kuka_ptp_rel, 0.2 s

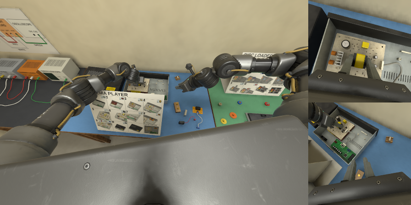R joints 79 56 -100 128 -44 -33 -70, 489 -234 174, 47 33 -82, 58 -82 0, 22. L joints 62 4 -79 56 -51 -39 -75, 667 22 45, 44 -12 -89, -26 -96 -1, 37. Torso joints 874. Base. Camera 115 -11 702, 47 -8 -88, -17 -99 0

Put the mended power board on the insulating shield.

L: PTP_REL {A1 -0.21, A2 -0.15, A3 -0.29, A4 -0.51, A5 0.64, A6 0.24, A7 -0.42}
L: GRIP(0.0)
